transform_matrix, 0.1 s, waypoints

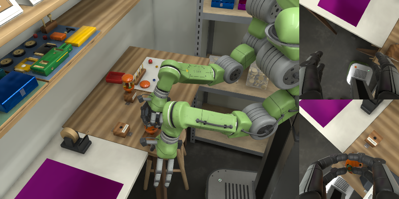R 511 136 137, 35 22 -91, 54 -84 0, 0, tips 18 -9 130, 18 4 130, -18 14 130, -18 -13 130. L 431 343 150, 25 7 -97, 26 -96 0, 126, tips 18 74 147, 18 -74 147, -18 -74 147, -18 74 147. Base. Camera 304 907 979, 18 -73 -66, -98 -18 -7
right matrix: 0.766 0.538 0.353 0.511 0.489 -0.843 0.224 0.136 0.418 0.002 -0.909 0.137; gripper: 0.000; thumb: 0.018 -0.009 0.130; index: 0.018 0.004 0.130; middle: -0.018 0.014 0.130; ring: -0.018 -0.013 0.130
left matrix: 0.932 0.264 0.247 0.431 0.255 -0.965 0.068 0.343 0.257 -0.001 -0.967 0.150; gripper: 0.126; thumb: 0.018 0.074 0.147; index: 0.018 -0.074 0.147; middle: -0.018 -0.074 0.147; ring: -0.018 0.074 0.147
base: 0.000 0.000 0.000

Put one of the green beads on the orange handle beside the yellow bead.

right matrix: 0.762 0.544 0.351 0.510 0.491 -0.839 0.233 0.142 0.421 -0.005 -0.907 0.125; thumb: 0.018 -0.007 0.130; index: 0.018 0.002 0.129; middle: -0.018 0.012 0.130; ring: -0.018 -0.011 0.129
left matrix: 0.932 0.263 0.247 0.431 0.254 -0.965 0.069 0.343 0.257 -0.001 -0.967 0.151
